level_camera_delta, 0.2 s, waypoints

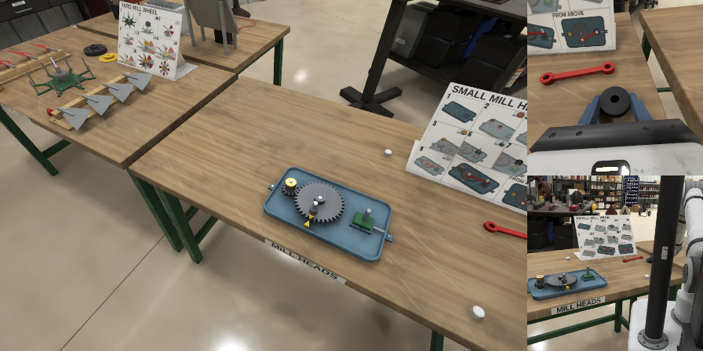R 760 651 240, 39 57 72, 88 0 -48, 51. Base. Head 65 49. Camera 669, 0 75 66, 100 0 0

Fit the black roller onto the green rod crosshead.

R501500500500500500489 B500500500
